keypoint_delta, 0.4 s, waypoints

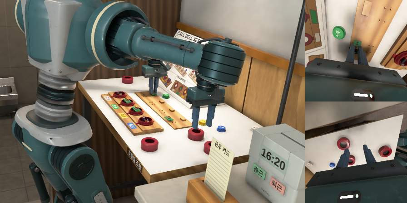R 188 458 982, 0 100 0, -91 0 -42, 42. L 40 545 1500, 0 100 0, -90 0 -43, 11. Base. Camera 575, 3 37 93, 100 -7 0

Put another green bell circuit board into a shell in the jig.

R500500500 L496482499505501501496501497 B500500500
